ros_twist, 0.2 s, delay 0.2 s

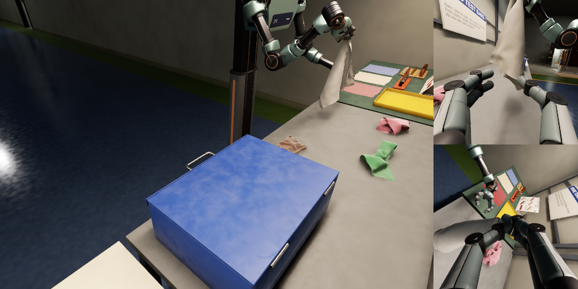R 501 -34 1245, 7 88 -47, 52 37 77, 0, tips 0 2 143, 12 1 146, -12 5 148. L 485 151 1003, 25 -96 14, -97 -26 0, 40, tips 0 29 145, 12 -28 146, -12 -29 146. Base. Camera 896 -1427 1458, -56 63 -54, 75 66 0

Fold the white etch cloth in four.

right_twist: {linear: {x: -0.002, y: 0.000, z: 0.001}, angular: {x: -0.03, y: -0.42, z: 0.18}}
right_gripper: {position: 0.000}
right_thumb: {thumb_x: 0.000, thumb_y: 0.000, thumb_z: 0.000}
right_index: {index_x: 0.000, index_y: 0.000, index_z: 0.000}
right_middle: {middle_x: 0.000, middle_y: 0.000, middle_z: 0.000}
left_twist: {linear: {x: 0.000, y: 0.000, z: 0.000}, angular: {x: 0.00, y: 0.00, z: 0.00}}
left_gripper: {position: 0.040}
left_thumb: {thumb_x: 0.000, thumb_y: 0.000, thumb_z: 0.000}
left_index: {index_x: 0.000, index_y: 0.000, index_z: 0.000}
left_middle: {middle_x: 0.000, middle_y: 0.000, middle_z: 0.000}
cmd_vel: {linear: {x: 0.000, y: 0.000}, angular: {z: 0.00}}
